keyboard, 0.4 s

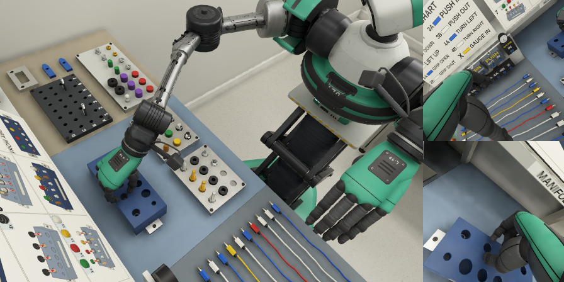R -125 660 306, 0 100 -1, -74 0 -67, 12, tips 15 28 125, 15 66 126, 7 44 66, -10 42 58, -22 41 53. L 269 431 208, 0 100 0, 74 0 67, 96, tips 15 12 123, 21 -106 124, 4 -106 125, -13 -107 122, -28 -104 102. Base. Camera 727, 11 80 59, 99 -13 0

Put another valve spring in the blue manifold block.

R> d23 r18 w13 index 0 -2 0 middle 0 0 4 ring 0 0 4 little 0 0 2
